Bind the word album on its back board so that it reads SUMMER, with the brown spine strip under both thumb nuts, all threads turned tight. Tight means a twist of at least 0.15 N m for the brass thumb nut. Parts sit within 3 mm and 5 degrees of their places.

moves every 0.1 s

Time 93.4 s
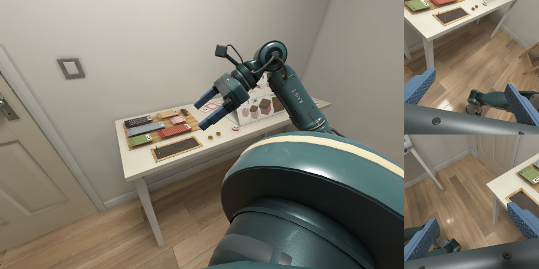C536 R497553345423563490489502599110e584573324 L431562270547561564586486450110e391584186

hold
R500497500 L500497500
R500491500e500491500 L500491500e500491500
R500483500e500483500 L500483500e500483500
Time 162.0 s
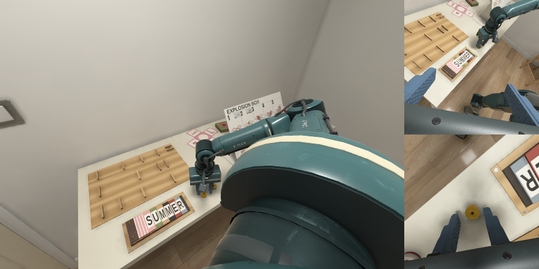C535 R503640345500600500401500485038e571552343 L434561268545561565587486453110e396583183

R498514499
R500510500
R500505500500500500479
hold
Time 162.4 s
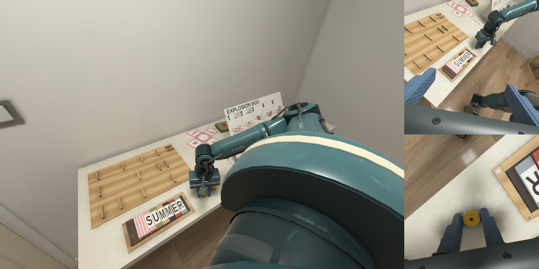C535 R503644344500600500401500485025e570554343 L434561268545561565587486453110e396583183

R500500500
hold
R500499500
R500493500
R499485500500499500490
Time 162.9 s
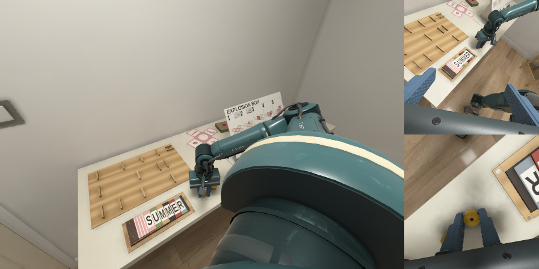C535 R503643344500600500401500485024e570554343 L434561268545561565587486453110e396583183

R494476497500492500500
R486471493500485500500
R473477488500478500500
R460488483500473500500
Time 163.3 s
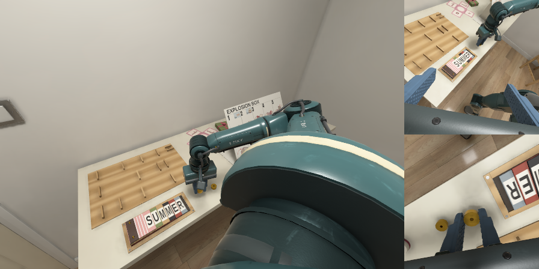C535 R498631343500600500406500467024e569553345 L433559271546561564586486451110e394581186

R453496480500470500500e458531512
R451499479500470500500e452528511
R451500478501470500500e451526508
R451500478501470500500
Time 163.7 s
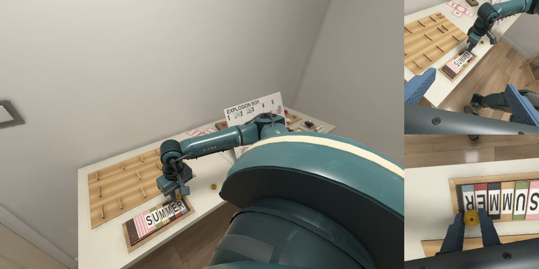C535 R476632332500600500431500428024e549567349 L434561268545561565587486453110e396583183

R451500478500469500500
R451500478499470500500
R451500478500470501500
R451500479500470501500
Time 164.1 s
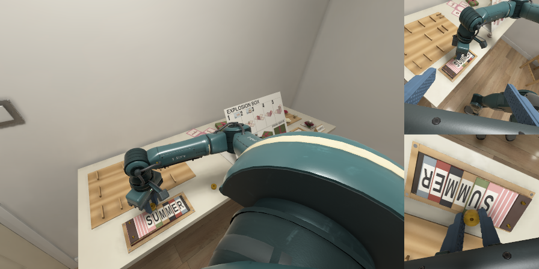C535 R455632323500600500469500405024e525574347 L434561268545561565587486453110e396583183

R454502480500471501500
R458504481500474501500
R469504486500481500500
R481503491500488500500
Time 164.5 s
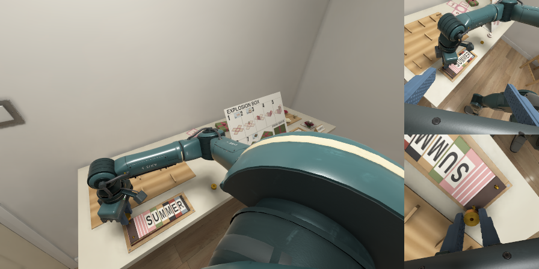C535 R438633315501600500506500400024e507575343 L434561268545561565587486453110e396583183

R492502496500494501500
R498501499
hold
hold
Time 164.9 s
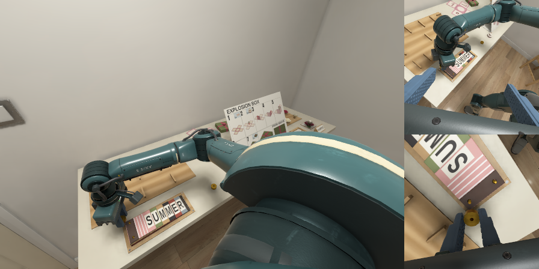C535 R435634314500600500512500401024e505575342 L434561268545561565587486453110e396583183

R505501501
R510501501
R511502501
R508502501
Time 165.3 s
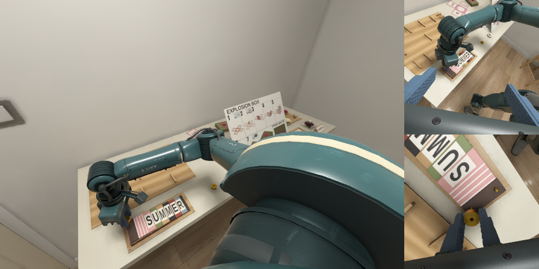C535 R439634314500600500512500401024e508575343 L434561268545561565587486453110e396583183

R505503501500500499500
R502504500
R500505500
R500506500
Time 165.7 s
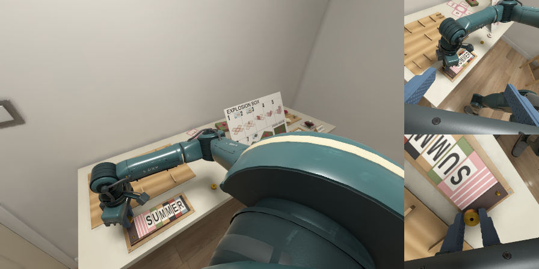C535 R440636315501600500512500401024e509576343 L434561268545561565587486453110e396583183

R500506500
R500506499500504500500
R500506499500523500500
R500506500499543500500
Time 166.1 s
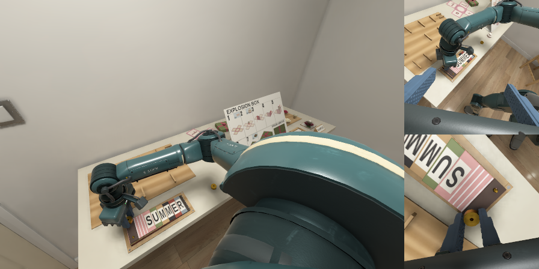C535 R440635317500600500488500401024e510575344 L433559271546561564586486451110e394581186

R500506500499554500500e504515493
R500506500500557500500
R500506500500557500500
R500505500500557499500
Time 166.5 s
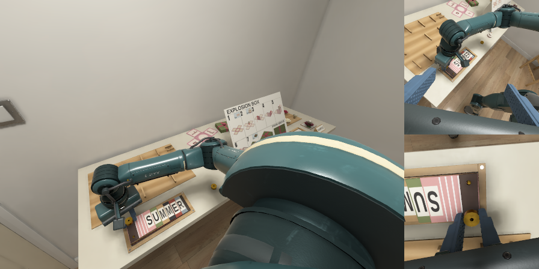C535 R440636317500600500426500433024e511581341 L433560271546561564586486451110e394582186

R500501501500557500500
R500501501500557500500e503515491
R500501501500556500500
R500501501500556500500
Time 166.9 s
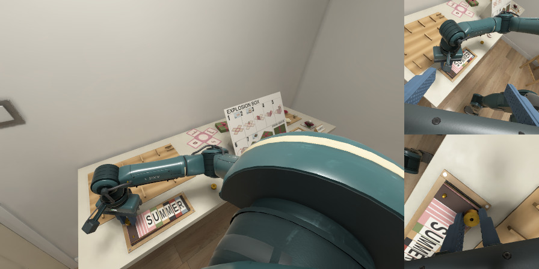C535 R440636317500600500402500519024e512586338 L433559271546561564586486451110e394581186

R500501501500557499500
R500501501500557499500e501515488
R500501501500556500500
R501501501500556500500e501507495
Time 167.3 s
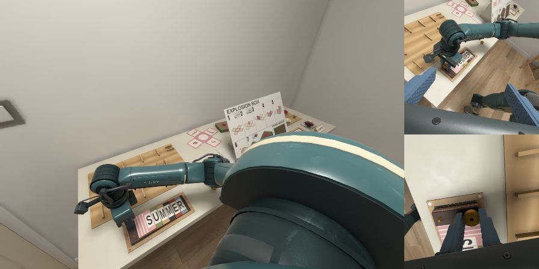C535 R440636317500600500448500585024e512592333 L433559271546561564586486451110e394581186

R501501501500556500500e501500500
R501501501500556500500e500500499
R501501500499556500500e500500500
R501501500499556499500e500501500
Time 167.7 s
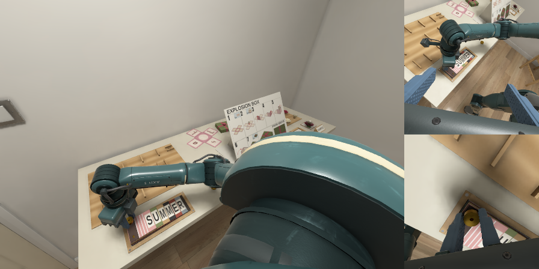C535 R440636317500600500528500596024e513592333 L433560271547561564586486451110e394581186

R501501500499556499500e500500500
R500501500500556500500e500500500
R500501500500556500500e500501499
R500501500500556500500e500500500
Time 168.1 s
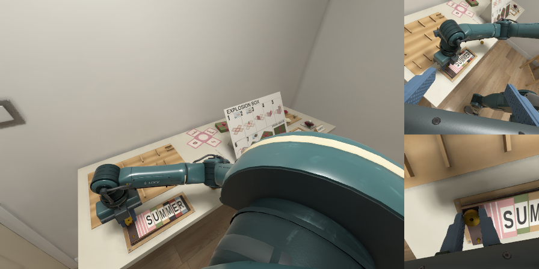C535 R440636317500600500590500545024e513592333 L433559271546561564586486451110e394581186

R500501500500556499500e500498502
R500501500499556500500e500500500
R500501500500556500500e500500500
R500501500500556500500
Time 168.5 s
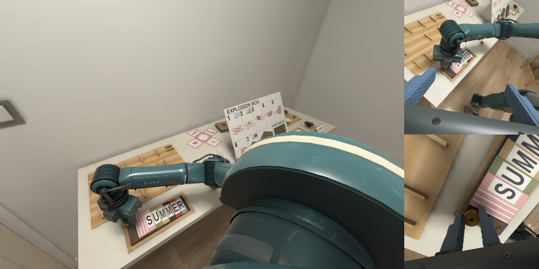C535 R440636317500600500594500465024e513592333 L433559271546561564586486451110e394581186

R500501500500556500500
R500501500499553500500
R500501501499533500500
R500501501500512500500
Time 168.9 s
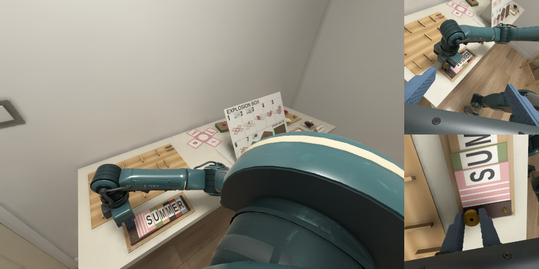C535 R440636317500600500557500418024e513596329 L433559271546561564586486451110e394581186

hold
hold
R500501500500500500510
hold
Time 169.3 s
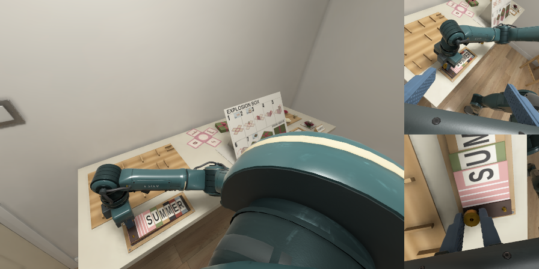C535 R440637317500600500556500417030e513597329 L433559271546561564586486451110e394581186

hold
hold
R500499500500496500500
R500499500500478500500
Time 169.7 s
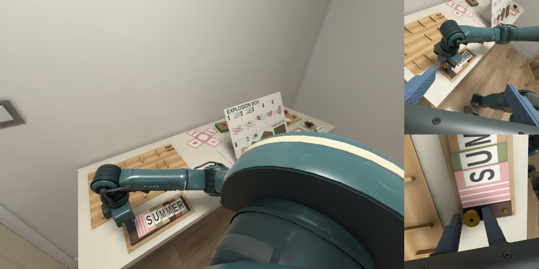C535 R440638314500600500560500420034e512598328 L434561268545561565587486453110e396583183

R500500500500458500500
R500500500500449500500
R500500500500447500500
R499500500500447500500
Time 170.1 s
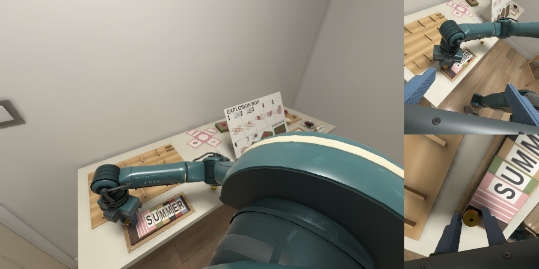C535 R440638314500600500597500475034e512592333 L434561268545561565587486453110e396583183

R500500500500447500500
R500500500500447500500
R500500500500447500500
R500500500500447500500
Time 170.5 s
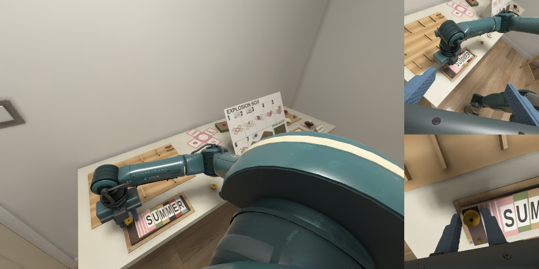C535 R440638315501600500586499551034e511587337 L434561268545561565587486453110e396583183

R500500499500446501500
R500499499500447501500
R500500500500447500500
R500500500500447500500
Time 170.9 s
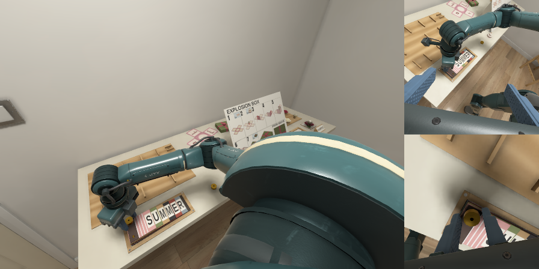C535 R440638314500600500515500599034e510582340 L434561268545561565587486453110e396583183

R500500500500447500500
R500500499499447500500
R500500500500447500500
R500500500500448500500
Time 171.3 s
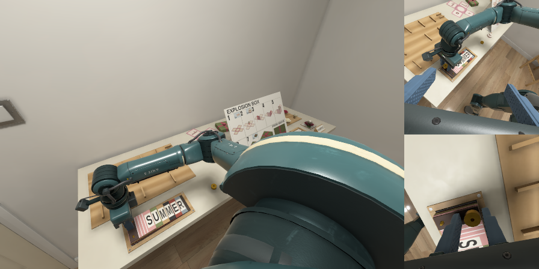C535 R440638314500600500449500586034e509577342 L434561268545561565587486453110e396583183

R500500500500447500500
R500500500500447500500
R500500500500447500500
R500500500500447500500
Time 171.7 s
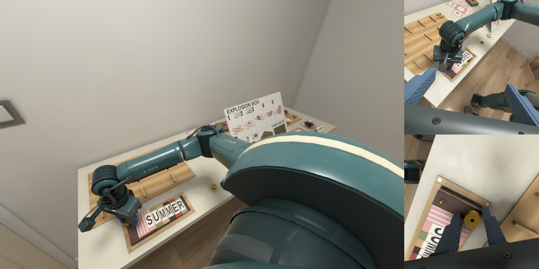C535 R440638314500600500401500516034e508573344 L434561268545561565587486453110e396583183

R500500500499447500500
R500500500499447500500
R500500500500447500500
R500500500500447500500
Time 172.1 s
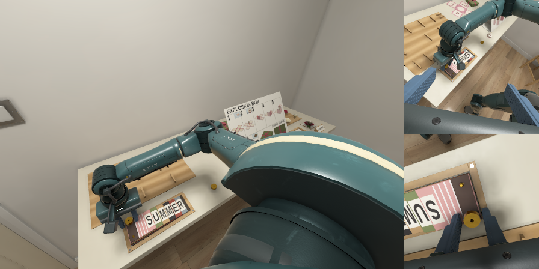C535 R440638315500600500419500441034e507569345 L434561268545561565587486453110e396583183

R500500499500449500500
R500500499500461500500
R500500500500475500500
R500500500500488500500
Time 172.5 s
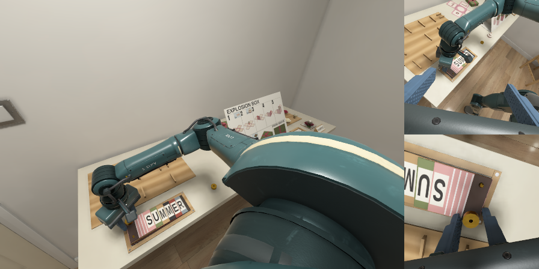C535 R440638314501600500457500410034e506567346 L434561268545561565587486453110e396583183

hold
hold
R500500500500500500484
hold
hold
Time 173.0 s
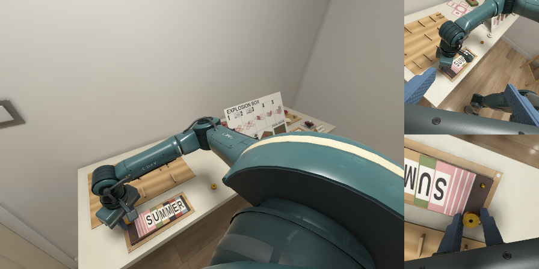C535 R440638314501600500459500409024e506567346 L434561268545561565587486453110e396583183

hold
R500500500500504500500
R500500500500522500500
R500500500500542500490
